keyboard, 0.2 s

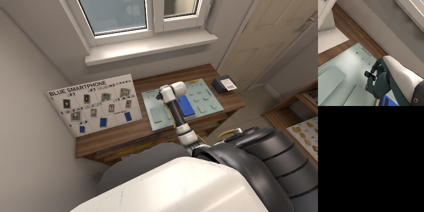R 36 650 471, -1 100 0, -45 0 89, 5, tips 18 32 106, 18 60 107, 6 45 64, -10 42 57, -22 41 52. Base. Camera 708, 0 85 53, 100 -1 0

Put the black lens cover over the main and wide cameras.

> d10 e8 x5
